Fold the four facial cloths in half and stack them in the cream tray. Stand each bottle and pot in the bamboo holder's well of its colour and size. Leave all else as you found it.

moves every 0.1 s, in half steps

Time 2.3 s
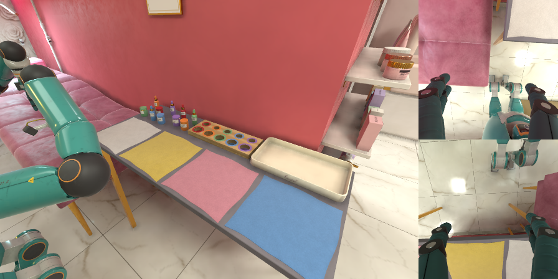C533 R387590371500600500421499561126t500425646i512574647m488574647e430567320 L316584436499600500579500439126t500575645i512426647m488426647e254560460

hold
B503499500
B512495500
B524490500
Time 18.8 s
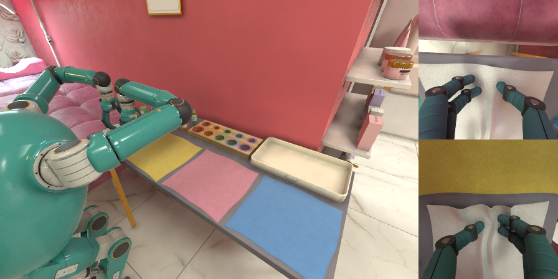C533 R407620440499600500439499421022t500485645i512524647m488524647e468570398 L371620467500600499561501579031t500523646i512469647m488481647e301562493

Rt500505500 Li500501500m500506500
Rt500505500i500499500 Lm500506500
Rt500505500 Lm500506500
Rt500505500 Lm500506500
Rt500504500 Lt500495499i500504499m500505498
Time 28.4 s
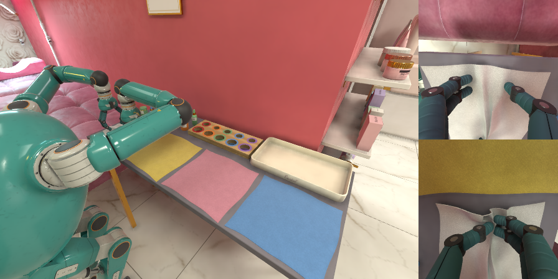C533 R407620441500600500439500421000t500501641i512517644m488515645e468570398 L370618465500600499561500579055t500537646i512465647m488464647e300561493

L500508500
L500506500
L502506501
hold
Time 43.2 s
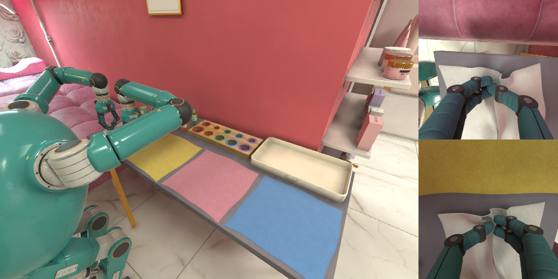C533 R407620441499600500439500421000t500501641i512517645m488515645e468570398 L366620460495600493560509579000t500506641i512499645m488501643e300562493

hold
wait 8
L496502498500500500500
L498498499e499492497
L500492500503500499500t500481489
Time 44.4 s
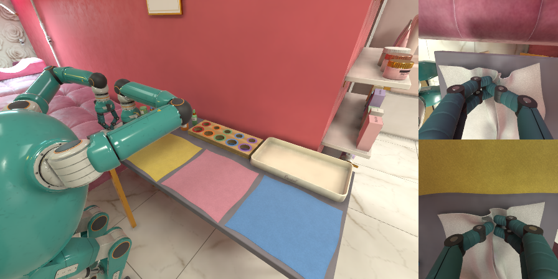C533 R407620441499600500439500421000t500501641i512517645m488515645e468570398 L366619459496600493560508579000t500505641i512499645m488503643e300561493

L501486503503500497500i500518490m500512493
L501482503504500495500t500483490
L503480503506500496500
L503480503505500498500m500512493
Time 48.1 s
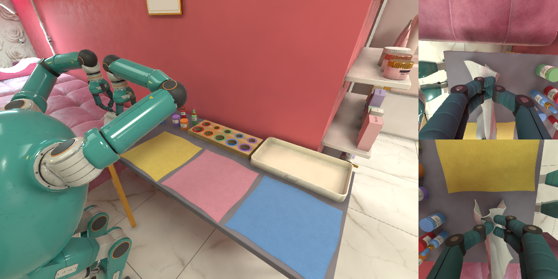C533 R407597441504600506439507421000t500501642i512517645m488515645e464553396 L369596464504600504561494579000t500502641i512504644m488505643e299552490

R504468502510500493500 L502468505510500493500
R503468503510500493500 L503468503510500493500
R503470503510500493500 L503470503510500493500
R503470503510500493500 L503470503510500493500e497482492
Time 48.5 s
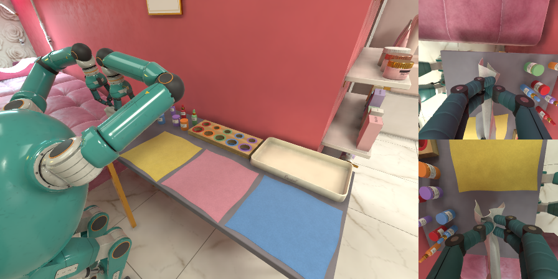C533 R407589442510599513439516422000t500501642i512517645m488515645e463547394 L370588466510599512561484578000t500502641i512504644m488505643e299550489

R504470502508500492500 L502470505509500495500
R502472501508500492500 L500472504507500494500
R501480503507500494500 L501480503506500496500
R502486501 L501486503506500496500
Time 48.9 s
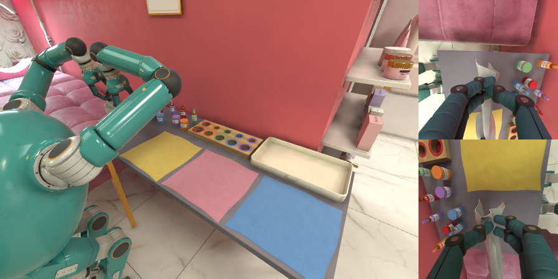C533 R408583442514597519440524423000t500500642i512517645m488515645e462544393 L371582466514597518560477577000t500502641i512504644m488505643e298547488

hold
R500498500
Lt500482489
hold
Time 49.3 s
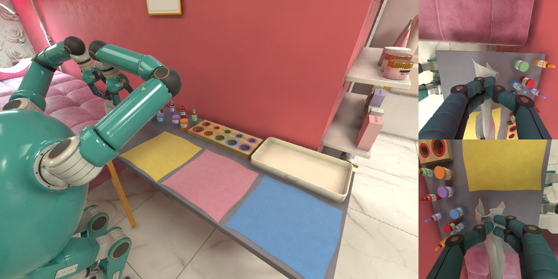C533 R408582442515597520440524424000t500500642i512517645m488515645e462543393 L371582467515597519560475576000t500502641i512504644m488505643e298547488

L500500500
Li500515491
Lm500515491
Li500515491
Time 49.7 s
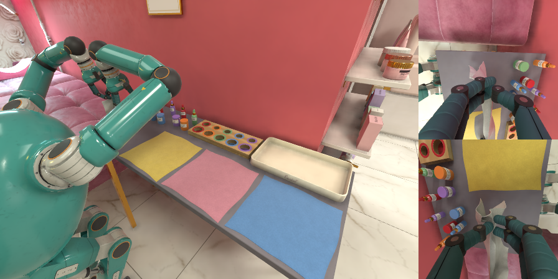C533 R408582442515597519440524424000t500500642i512517645m488515645e462543393 L371582467515597519560476576000t500501641i512505643m488505643e298547488

hold
hold
hold
hold
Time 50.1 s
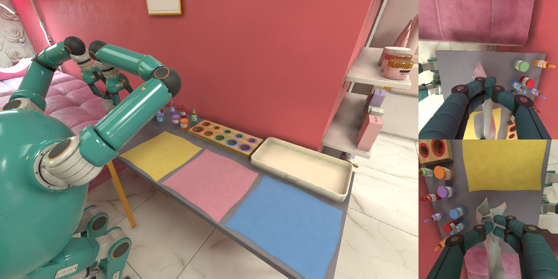C533 R408582442515597519440524423000t500500642i512517645m488515645e462543393 L371582467515597519560476576000t500501641i512505643m488505643e298547488

hold
hold
hold
hold
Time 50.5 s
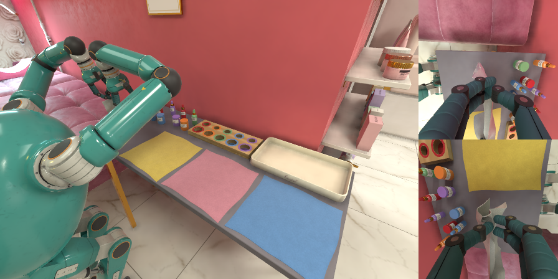C533 R408583442515597519440524423000t500500642i512517645m488515645e462543393 L371582467515597519560476576000t500501641i512505643m488505643e298547488

hold
hold
hold
hold
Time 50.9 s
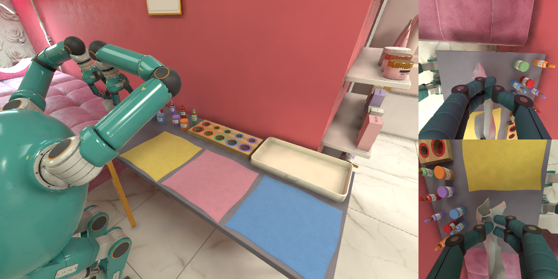C533 R408583442515597519440524423000t500500642i512517645m488515645e462543393 L371582467515597519560476576000t500501641i512505643m488505643e298547488

hold
hold
hold
hold
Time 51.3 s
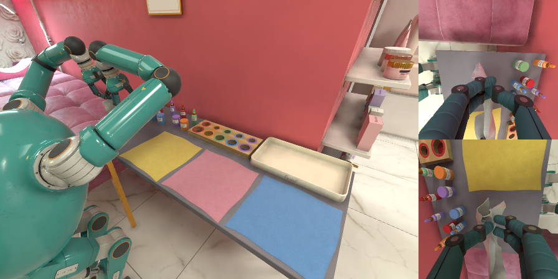C533 R408583442515597519440524424000t500500642i512517645m488515645e462543393 L371582467515597519560476576000t500501641i512505643m488505643e298547488

hold
hold
hold
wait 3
B500498500
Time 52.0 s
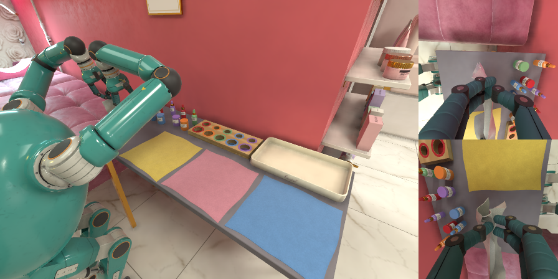C533 R408583442515597519440524424000t500500642i512517645m488515645e462543393 L371582467515597519560476576000t500501641i512505643m488505643e298547488

B500496500
B500493500
B500491500
B500488500
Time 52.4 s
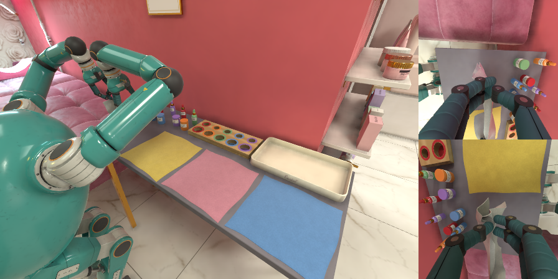C533 R410583441515597519440524423000t500500642i512517645m488515645e464543392 L373582465515597519560476576000t500501641i512505643m488505643e300547486

B500486500
B500484500
B500482500
B500480500
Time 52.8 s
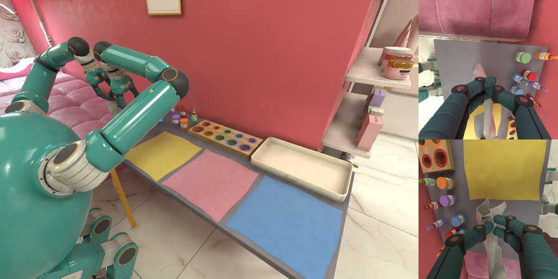C533 R415583437515597519440524423000t500500642i512517645m488515645e469543387 L378582461515597519560476576000t500501641i512505643m488505643e306547482

B500477500
B500475500
B500474500
B500472500
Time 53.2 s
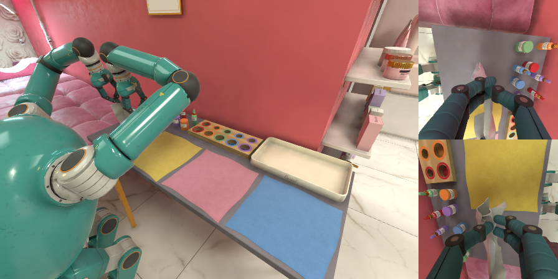C533 R424583430515597519440524423000t500500642i512517645m488515645e477543381 L387582454515597519560476576000t500501641i512505643m488505643e314547475

B500470500
B500469500
B500467500
B500466500
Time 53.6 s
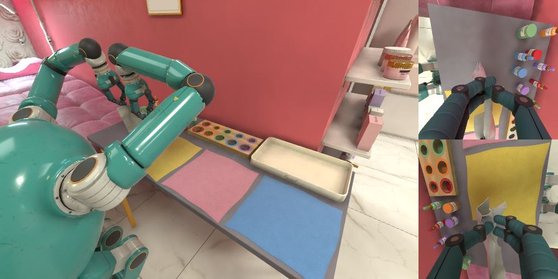C533 R433583423515597519440524424000t500500642i512517645m488515645e488543373 L396582447515597519560476576000t500501641i512505643m488505643e325547467

B500465500
B500464499
B500462499
B500461500
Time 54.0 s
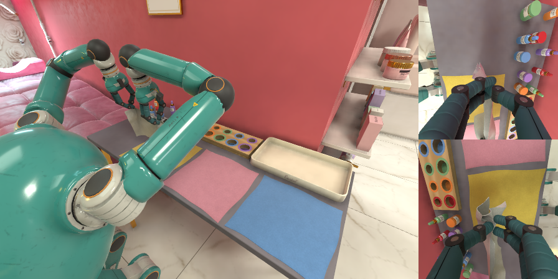C533 R447583413515597519440524424000t500500642i512517645m488515645e501543363 L410582437515597519560476576000t500501641i512505643m488505643e338547458

B500461500
B500460500
B500460500
B500459500
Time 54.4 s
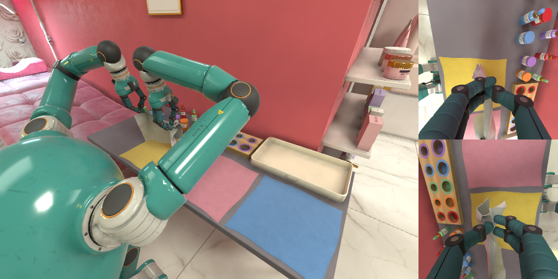C533 R461583402515597519440524424000t500500642i512517645m488515645e514543353 L424582426515597519560476576000t500501641i512505643m488505643e351547447

B500460500
B500460500
B500460500
B500460500
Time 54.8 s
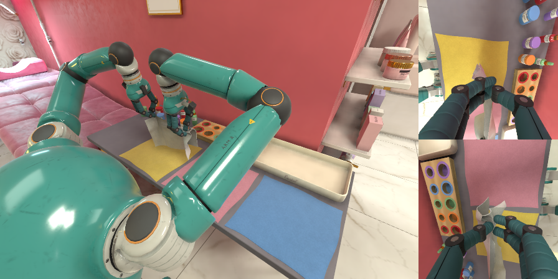C533 R475583391515597519440524424000t500500642i512517645m488515645e528543342 L438582416515597519560476576000t500501641i512505643m488505643e365547437

B500460500
B500460500
B500461500
B500463500
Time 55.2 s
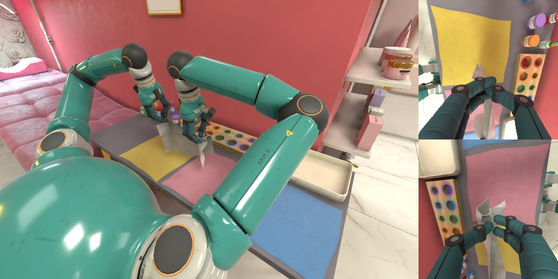C533 R487583382515597519440524424000t500500642i512517645m488515645e542543332 L450582406515597519560476576000t500501641i512505643m488505643e379547426

B500464499
B500464499
B500465500
B500467500
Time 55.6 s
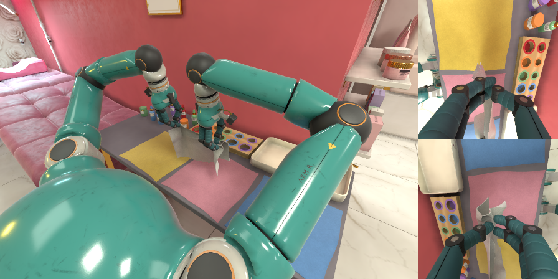C533 R501583371515597519440524424000t500500642i512517645m488515645e554543322 L464582395515597519560476576000t500501641i512505643m488505643e391547417

B500469500
B500471500
B500472500
B500473500
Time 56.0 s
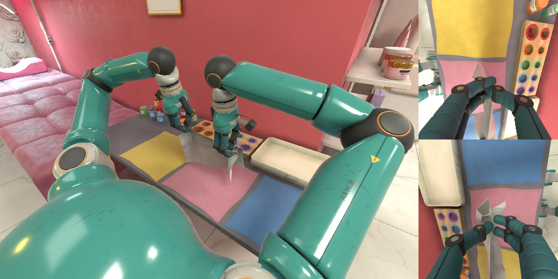C533 R510583364515597519440524424000t500500642i512517645m488515645e565543314 L473582389515597519560476576000t500501641i512505643m488505643e402547409

B500475500
B500478500
B500480500
R500500500501500498500 B500481500
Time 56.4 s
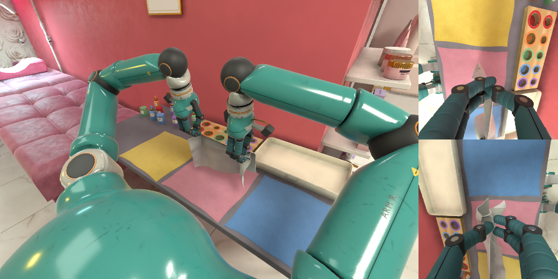C533 R519583357515597519440524424000t500500642i512517645m488515645e573543308 L482582382515597519560476576000t500501641i512505643m488505643e410547403

B500484500
B500486500
B500488500
B500491500
